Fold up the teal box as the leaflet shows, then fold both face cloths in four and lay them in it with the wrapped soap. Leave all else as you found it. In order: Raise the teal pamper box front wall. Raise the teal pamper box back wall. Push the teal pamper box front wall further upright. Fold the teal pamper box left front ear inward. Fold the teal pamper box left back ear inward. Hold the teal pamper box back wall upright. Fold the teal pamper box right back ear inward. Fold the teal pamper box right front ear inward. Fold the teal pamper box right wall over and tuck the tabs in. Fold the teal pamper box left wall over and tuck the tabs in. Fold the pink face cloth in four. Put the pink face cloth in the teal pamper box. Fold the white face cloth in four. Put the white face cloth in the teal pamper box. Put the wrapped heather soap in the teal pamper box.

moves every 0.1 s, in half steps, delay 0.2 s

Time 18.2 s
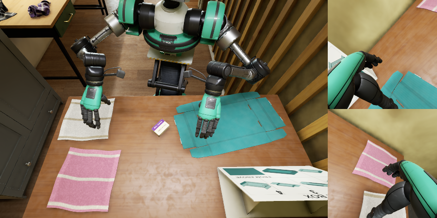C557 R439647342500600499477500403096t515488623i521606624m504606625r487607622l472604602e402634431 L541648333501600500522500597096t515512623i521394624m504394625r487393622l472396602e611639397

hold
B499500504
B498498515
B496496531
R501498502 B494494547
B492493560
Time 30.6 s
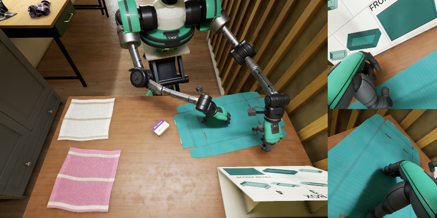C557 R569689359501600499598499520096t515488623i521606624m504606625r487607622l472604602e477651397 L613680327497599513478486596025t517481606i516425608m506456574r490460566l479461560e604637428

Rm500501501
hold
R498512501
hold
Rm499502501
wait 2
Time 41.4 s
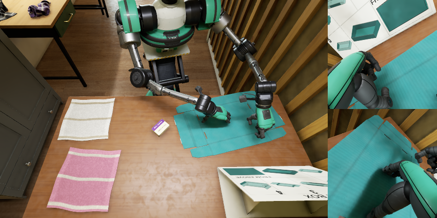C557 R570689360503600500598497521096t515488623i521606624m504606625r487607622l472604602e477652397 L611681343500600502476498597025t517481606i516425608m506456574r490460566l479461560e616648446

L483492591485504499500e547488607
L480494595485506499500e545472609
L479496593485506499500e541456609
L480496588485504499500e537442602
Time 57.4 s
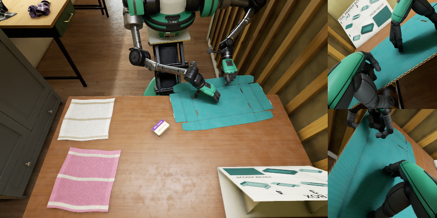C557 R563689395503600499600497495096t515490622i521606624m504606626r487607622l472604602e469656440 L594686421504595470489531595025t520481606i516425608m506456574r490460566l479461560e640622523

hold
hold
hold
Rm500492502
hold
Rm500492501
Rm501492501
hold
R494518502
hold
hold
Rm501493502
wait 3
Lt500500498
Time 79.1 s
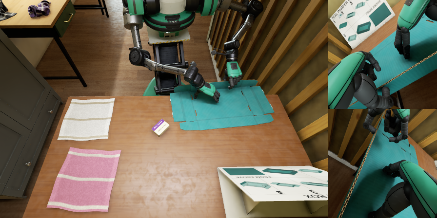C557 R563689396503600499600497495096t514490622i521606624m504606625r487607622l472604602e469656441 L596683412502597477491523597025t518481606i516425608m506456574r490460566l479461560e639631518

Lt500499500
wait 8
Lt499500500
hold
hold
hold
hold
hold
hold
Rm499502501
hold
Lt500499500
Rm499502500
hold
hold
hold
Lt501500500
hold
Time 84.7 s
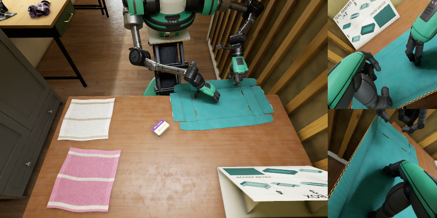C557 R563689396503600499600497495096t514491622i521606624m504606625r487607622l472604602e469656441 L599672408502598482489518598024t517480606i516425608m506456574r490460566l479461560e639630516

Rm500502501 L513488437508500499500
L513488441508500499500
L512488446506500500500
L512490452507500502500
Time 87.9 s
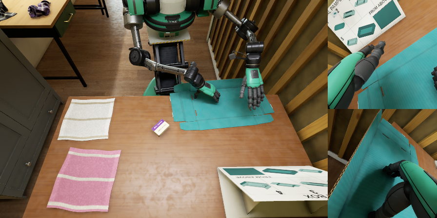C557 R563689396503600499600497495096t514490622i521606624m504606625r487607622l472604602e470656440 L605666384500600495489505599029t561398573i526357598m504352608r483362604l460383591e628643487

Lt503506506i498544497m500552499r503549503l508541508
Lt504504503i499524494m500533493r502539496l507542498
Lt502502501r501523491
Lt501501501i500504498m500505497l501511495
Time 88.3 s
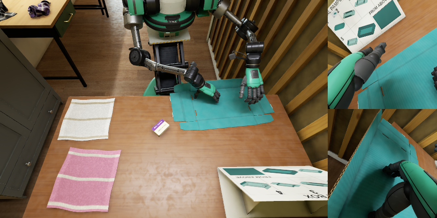C557 R563689396503600499600497495096t514490622i521606624m504606625r487607622l472604602e470656440 L605666384500600495489505599000t562402578i523409610m504401618r486399614l464404599e628643487

Li500502498l501503498
hold
hold
hold
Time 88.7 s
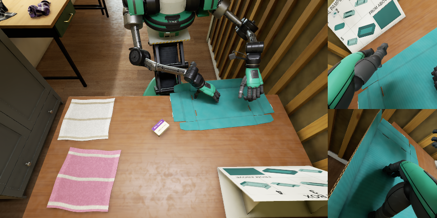C557 R563689396503600499600497496096t514490622i521606624m504606625r487607622l472604602e470656440 L605666384500600495489505599000t564404580i523419605m504415611r487422606l468431592e628643488

hold
hold
Rm500501501
hold
hold
hold
Rm499501501
hold
hold
hold
hold
hold
Rm499502500
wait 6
Rm499502500
R496534499 L502504493
R496524499503500501500 L500512481501504504500
R496516501503500503500 L499520469502506508500
R496512501 L495526459503508510500
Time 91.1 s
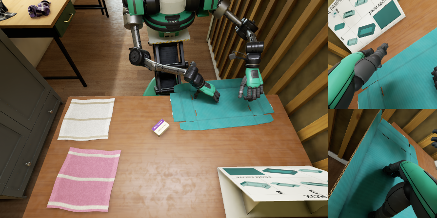C557 R563689396503600499600497495096t514490622i521606624m504606625r487607622l472604602e469656441 L605666384500600495489505599000t564404580i523419605m504416611r487422606l468431591e628643487

R499508503504502499500 L494528454502510512500
R499504503m500499500 L494532447502512514500
R499502504501504497500m500499500 L494536441503512516500
R500498506 L492540435503514516500
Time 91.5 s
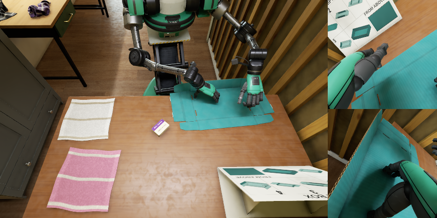C557 R562689396503600500600497496096t516492622i521606624m504608625r487607622l472604602e469656440 L604670376494600497495502600000t564404580i523419605m504416611r487422606l468431591e624644482

R501494510501504496500m500499500 L489544434501514516500
R510492518501508491500t500499501 L490548442500510513500
R521492527500512487500t498497501 L491550452500504506500
R527494533498514488500t497497500 L492550463
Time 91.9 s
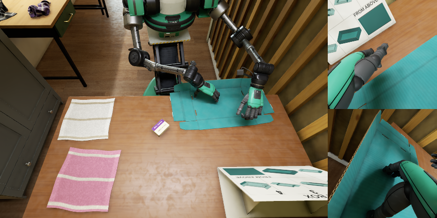C557 R563689397504600500600496493096t518492622i521606624m503607625r487607622l472604602e468657441 L602678364482598501504500600000t564404580i523419605m504416611r487422606l468431591e615644471

R527496533497514490500t498498500 L492546469498500501500
R524498530499514492500 L495542477
R519498526499510492500 L496532480
R511498515 L498520488
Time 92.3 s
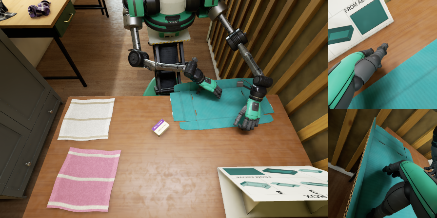C557 R567687403512599499598488484096t516488623i521606624m503607625r487607622l472604602e467661445 L600688356479598502507499600000t564404580i523419605m504416611r487422606l468431591e606643462

R504500505499502498500
hold
hold
hold
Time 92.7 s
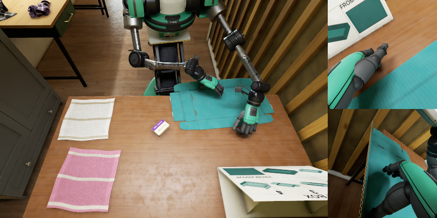C557 R570687406516599498597484480096t515488623i521606624m503607625r487607622l472604602e467664447 L599692353479598501507500600000t564404580i523419605m504416611r487422606l468431591e602642459

hold
L499500503
L499496504
L499496504
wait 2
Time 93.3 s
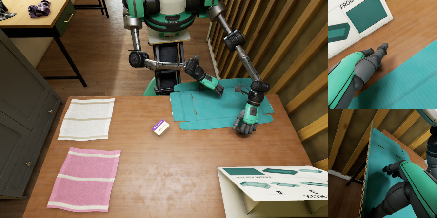C557 R570687406516599498597484480096t515488623i521606624m503607625r487607622l472604602e467664447 L599692353479598501507500600000t564404580i523419605m504416611r487422606l468431591e602642460

hold
R500502500
hold
R501504502
hold
R498504501
hold
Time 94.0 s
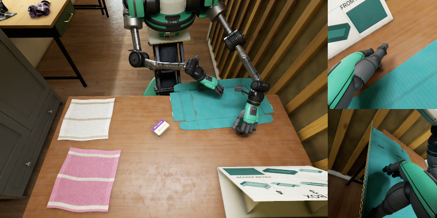C557 R570687406515599498597484480096t515488623i521606624m503607625r487607622l472604602e467664447 L599692354479598501507500600000t564404580i523419605m504416611r487422606l468431591e603642460

hold
hold
hold
R500502500
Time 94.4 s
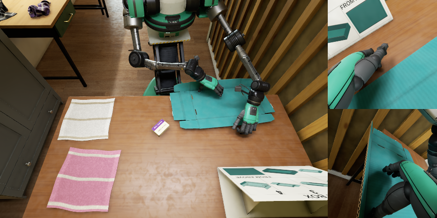C557 R570688406515599498597485480096t515488623i521606624m503607625r487607622l472604602e467664447 L599692354479598501507500600000t564404580i523419605m504416611r487422606l468431591e603642460

hold
R500504500t499500500
hold
hold
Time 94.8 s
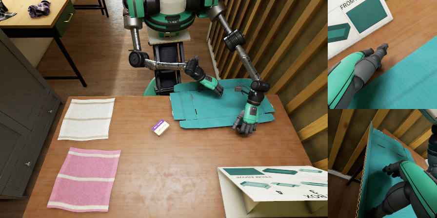C557 R570688406515599498597485480096t515488623i521606624m503607625r487607622l472604602e467664447 L599692354479598501507500600000t564404580i523419605m504416611r487422606l468431591e603642460

R500502500
hold
hold
hold
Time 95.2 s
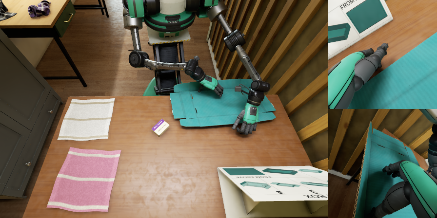C557 R570688406515599498597485480096t515488623i521606624m503607625r487607622l472604602e467664447 L599692354479598501507500600000t564404580i523419605m504416611r487422606l468431591e603642460

hold
L500500506
L499500515
L498500521
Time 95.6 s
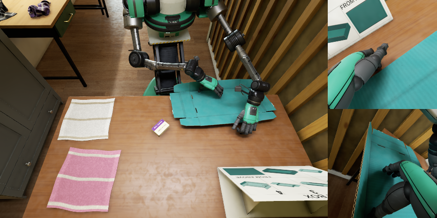C557 R570689406515599498597485480096t515488623i521606624m503607625r487607622l472604602e467664447 L599692354479598501507500600000t564404580i523419605m504416611r487422606l468431591e603642460

L498500526
L498500528
L499500530e529512531
L498498526
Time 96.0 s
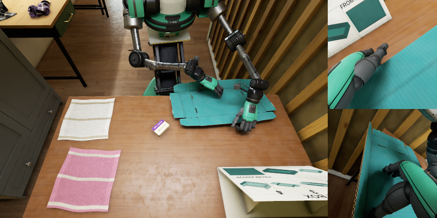C557 R570689406515599498597485480096t515488623i521606624m503607625r487607622l472604602e467664447 L599692357479598501507500600000t564404580i523419605m504416611r487422606l468431591e606646464

L496500520
L497500511
L499500504
Rt500501500
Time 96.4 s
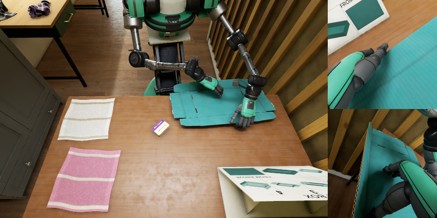C557 R570689406515599498597485480096t515487623i521606624m503607625r487607622l472604602e467664447 L598692362479598501507500600000t564404580i523419605m504416611r487422606l468431591e611648470

hold
hold
R499494498
R499486496
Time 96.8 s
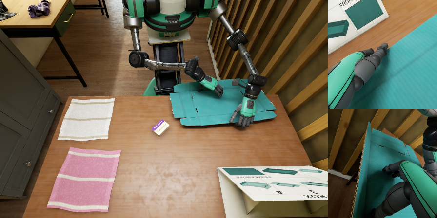C557 R570689406515599498597485480096t515487623i521606624m503607625r487607622l472604602e467664447 L598692363479598501507500600000t564404580i523419605m504416611r487422606l468431591e611648470

R499480492
R496482487500498500500
R493486479501490502500
R491492471500482506500
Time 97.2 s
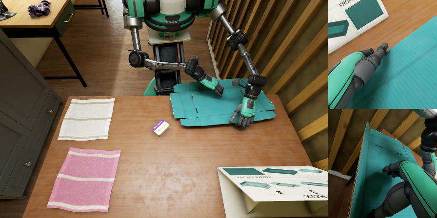C557 R570687405515599498597484480096t515488623i521606624m503607625r487607622l472604602e467663446 L598692363479598501507500600000t564404580i523419605m504416611r487422606l468431591e611648470

R490496468499478509500
R489500466499476509500
R489500466500476506500
R490498470500476506500
